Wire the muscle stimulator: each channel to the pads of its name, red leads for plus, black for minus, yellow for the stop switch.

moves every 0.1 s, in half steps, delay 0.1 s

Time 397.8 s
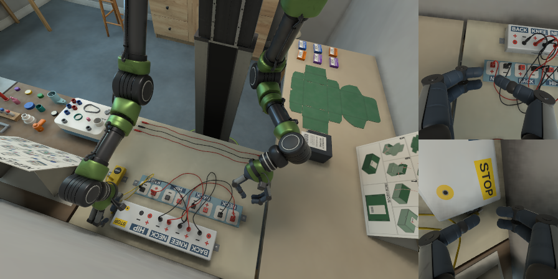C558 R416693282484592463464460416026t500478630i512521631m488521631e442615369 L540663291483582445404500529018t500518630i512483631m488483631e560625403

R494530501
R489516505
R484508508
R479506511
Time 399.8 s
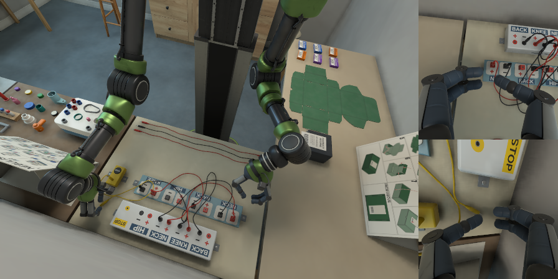C558 R408687289497595470497470405017t500483630i512516631m488517631e439615369 L540664291483582445404500529018t500518630i512483631m488483631e560625403

R507506515514456503500
R507506515515456502500
R507504515515458502500
R506504513513458501500
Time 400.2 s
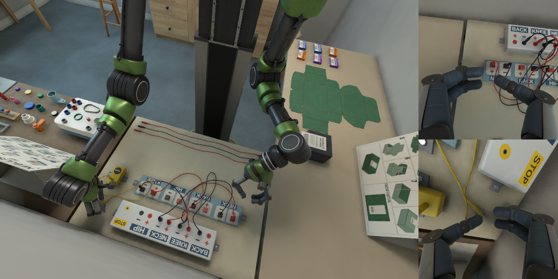C558 R409688292504598480526479406017t500482630i512516631m488517631e439614367 L540663291483582445404500529018t500518630i512483631m488483631e560625403

R505504511510464501500
R505502508508470502500
R504500507
R503500505503492501500
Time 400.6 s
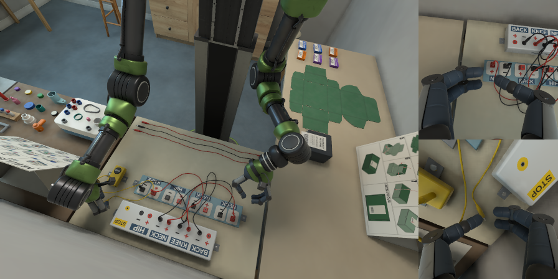C558 R410689294506599487545485412017t500482630i512516631m488517631e440613366 L540663291483582445404500529018t500518630i512483631m488483631e560625403

hold
hold
hold
R497500502501492502500
R495500503504484502500
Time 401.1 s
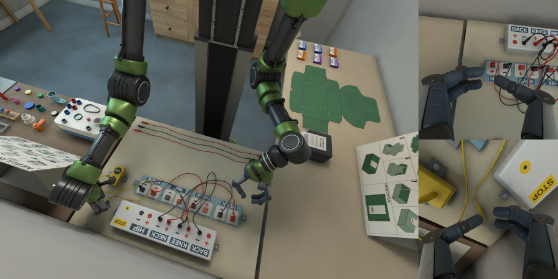C558 R410689294507599488547486413017t500482630i512516631m488517631e440613366 L540663291483582445404500529018t500518630i512483631m488483631e560625403

R493502504505476504500
R492504505505470504500
R490510506506470506500
R490518506506472506500
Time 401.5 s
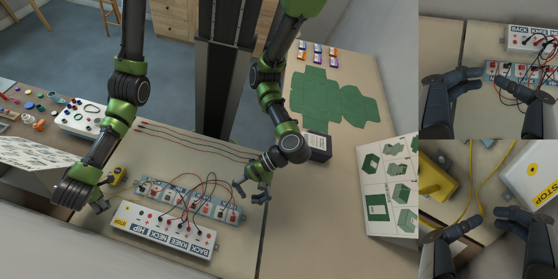C558 R409690294506599491557489419017t500482630i512516631m488517631e441613366 L540664291483582445404500529018t500518630i512483631m488483631e560625403

R491526508507480507500
R491532508507484507500
R495524508
R498512504504496502500
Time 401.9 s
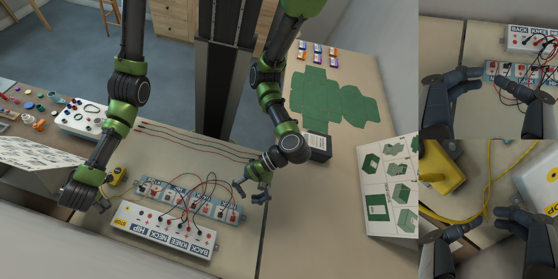C558 R407693295504600495568494427017t500482630i512516631m488517631e441612364 L540663291483582445404500529018t500518630i512483631m488483631e560625403

hold
hold
hold
R501512502502504503500
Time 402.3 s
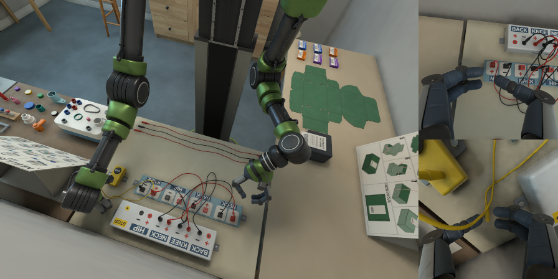C558 R407695296503600498570497428017t500482630i512516631m488517631e441612363 L540663291483582445404500529018t500518630i512483631m488483631e560625403

R500526500503506505500
R500530500503506505500
R501528502
R501526502501502502500
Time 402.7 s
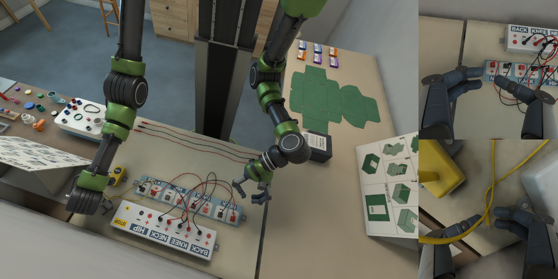C558 R407699296500600499568499427017t500482630i512516631m488517631e440609359 L540663291483582445404500529018t500518630i512483631m488483631e560625403

R501526502
R501520502
R502520503t500503501i500496500m500496500
Ri500495500m500495500
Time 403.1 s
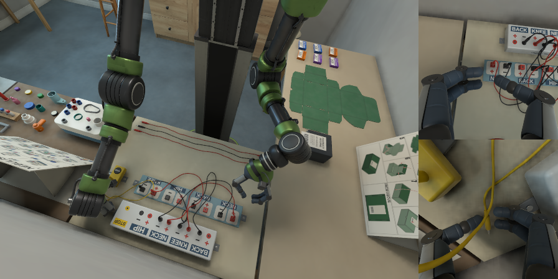C558 R407702295499600500567500426016t500483628i512516630m488516630e439606356 L541663292483582445404500529018t500518630i512483631m488483631e560625403

hold
R500518504t500502502i500496501m500496501
Rt500502502i500496501m500496501
Rm500496501
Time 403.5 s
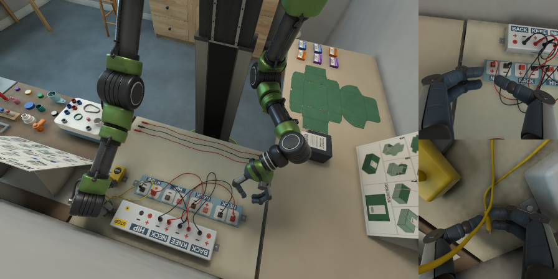C558 R407702295499600500567500426008t500486627i512511629m488512629e439605355 L541664291483582445404499529018t500518630i512483631m488483631e560625402

Rt500497502i500496501m500501501
Rt500498502i500501501m500501501
Rt500500501i500499500m500499500
Rt500503500i500499499m500498499
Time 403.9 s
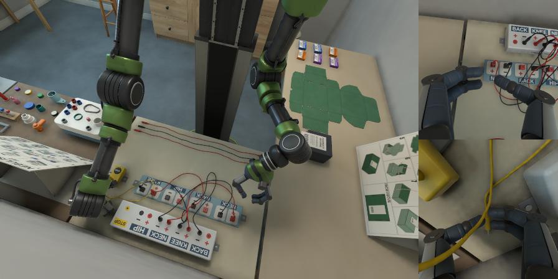C558 R407702295499600500567500426005t500487627i512508629m488509629e439605354 L541663291483582445404499529018t500518630i512483631m488483631e560625402

hold
R501512509m500498500
R501506509
R503504508
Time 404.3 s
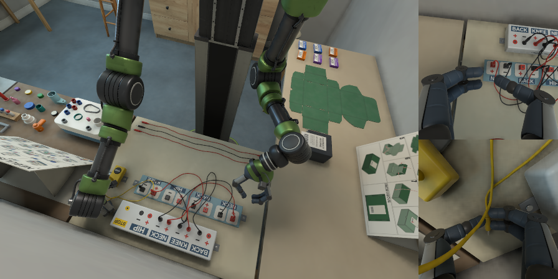C558 R407702295499600500567500426004t500488626i512509628m488509628e439605354 L541663291483582445404499529018t500518630i512483631m488483631e560625402

R501502506
R501502506
R501500506
R501498506
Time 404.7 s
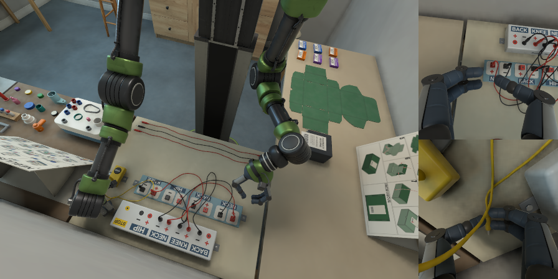C558 R407702295500600500567500426004t500488627i512509629m488510629e439606356 L540664291483582445404500529018t500518630i512483631m488483631e560625402

R501496506i500497499m500497499
R500490504
R500480504
R498464501498500497500i500498500
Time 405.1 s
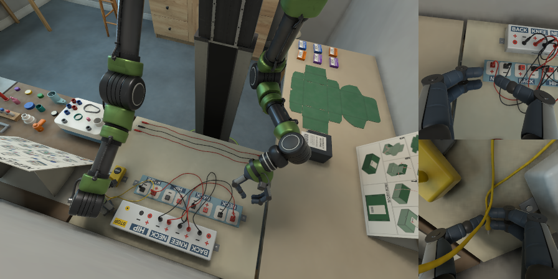C558 R407702295500600500567500426004t500488627i512508629m488509629e440607357 L540663291483582445404500529018t500518630i512483631m488483631e560625403

R500456500494500494500t500503499
R499462498
hold
hold
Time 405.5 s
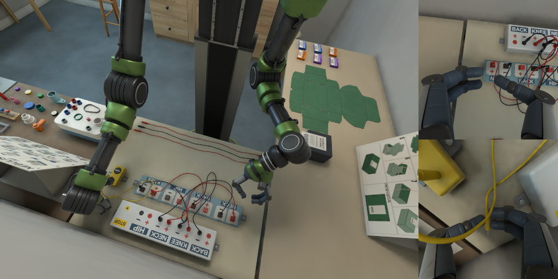C558 R406696295502600498567497426004t500488628i512508630m488509629e440611362 L540663291483582445404500529018t500518630i512483631m488483631e560625403

Rm500497499
hold
R501498502
R501492502494500501500t500503498
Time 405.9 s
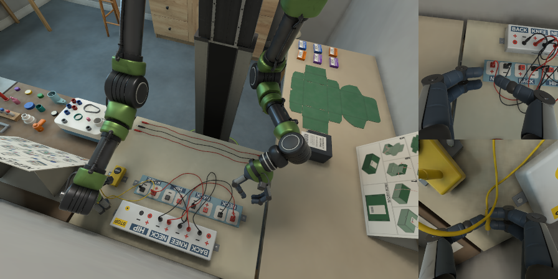C558 R406695295502600498567497426004t500488628i512508630m488509630e440611362 L540663291483582445404500529018t500518630i512483631m488483631e560625403

R503482501488500503500
R506468501478498507500
R507452500468498509500i500497499
R512440500462500507500
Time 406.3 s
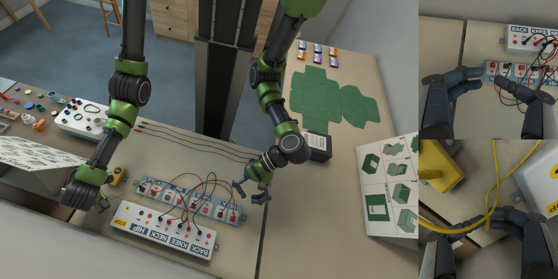C558 R407692295501600492567493426003t500488628i512508630m488509630e442614367 L540663291483582445404500529018t500518630i512483631m488483631e560625403

R518436498462502503500
R527440497461502494500
R537448498463504486500
R544456498465504477500
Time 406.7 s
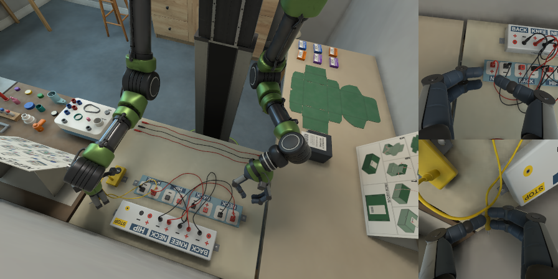C558 R409682293498595470567479429003t500488628i512508630m488509630e446621381 L540663291483582445404500529018t500518630i512483631m488483631e560625403

R549458500467504474500
R547462499469504470500
R544468498473506468500t500502499i500499499m500498499
R537476498476508465500
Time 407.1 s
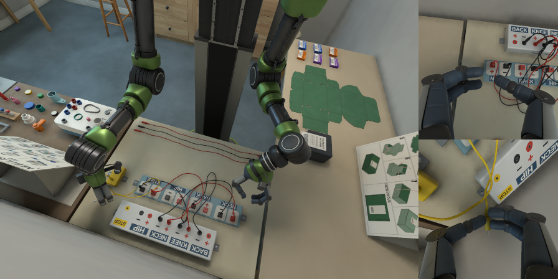C558 R418675293510587451561456434003t500488627i512508630m488509630e448624391 L540663291483582445404500529018t500518630i512483631m488483631e560625402

R534484498479510463500
R529490498483510461500
R527492495484510460500
R526492496484510460500
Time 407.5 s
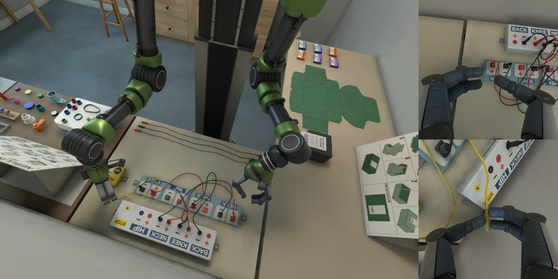C558 R424671292524576439546436438003t500488627i512508630m488509630e449625395 L540663291483582445404500529018t500518630i512483631m488483631e560625402

R526492496484512460500
R527492497486512459500
R527492497488512458500
R527492497491512459500
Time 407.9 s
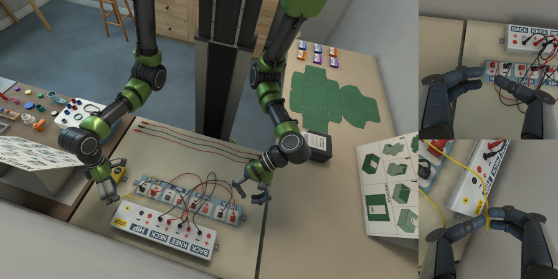C558 R429670290536562431525422442003t500488627i512508630m488509630e448626397 L540663291483582445404500529018t500518630i512483631m488483631e560625402

R527492497491512459500
R526492496491512459500
R526494496491512456500
R521494496492512458500
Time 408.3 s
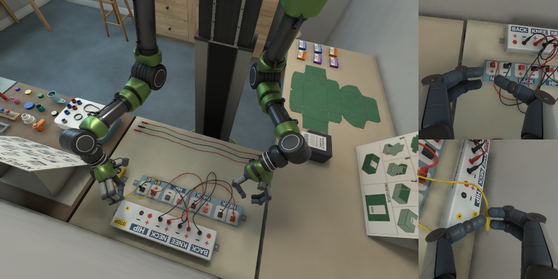C558 R433668289544548424500416446003t500488627i512508630m488509630e448626399 L540663291483582445404500529018t500518630i512483631m488483631e560625402

R516496499495514458500
R507498500496516460500
R501500502498516459500
R498502504498516459500
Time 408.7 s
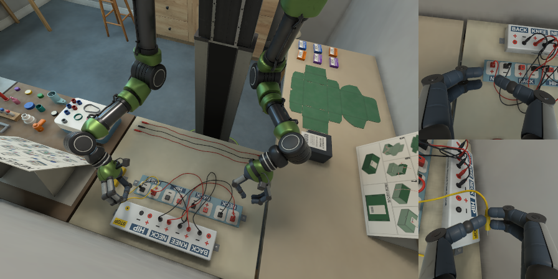C558 R437667288548533419475417451003t500488627i512508630m488509630e448626399 L540663291483582445404500529018t500518630i512483631m488483631e560625402

R497502502498516459500
R497502502499518461500
R497500502499518461500
R497502502499518461500
